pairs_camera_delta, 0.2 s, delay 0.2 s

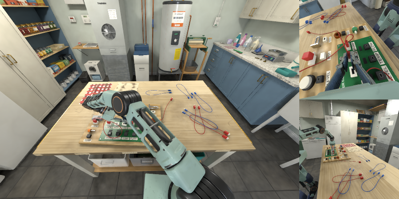R -149 160 726, 77 49 41, -4 67 -74, 11. Base. Camera 678, 0 -74 -68

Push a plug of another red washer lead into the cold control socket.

position x=+0 y=+1 z=+2 rotation rx=-0.2 ry=-0.6 rz=+0.3 grip=-11 | base forward=+0 left=+0 turn_left=+0.0
